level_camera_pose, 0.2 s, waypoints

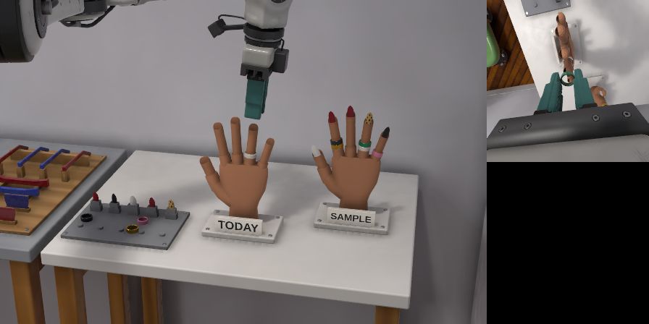R 19 475 1347, -10 99 2, 23 0 97, 22. Base. Camera 711, 0 39 92, 100 0 0
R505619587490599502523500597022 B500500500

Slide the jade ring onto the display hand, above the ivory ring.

R504622587490599502523500597012
